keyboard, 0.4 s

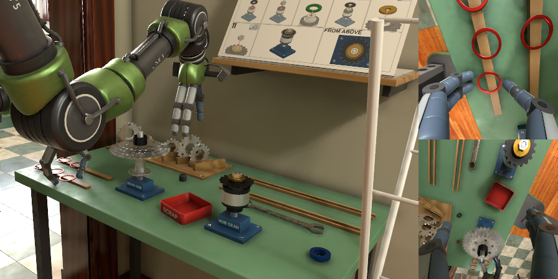R -30 235 936, 0 100 0, -27 0 -96, 126, tips 0 -75 146, 12 74 147, -12 74 147. L -359 426 1046, 1 100 0, 80 0 60, 50, tips 0 34 146, 12 -33 147, -12 -33 147. Base. Camera 435, 1 28 96, 100 -5 0

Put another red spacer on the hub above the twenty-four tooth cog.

L> x10 thumb 0 -5 0 index 0 5 0 middle 0 5 -1
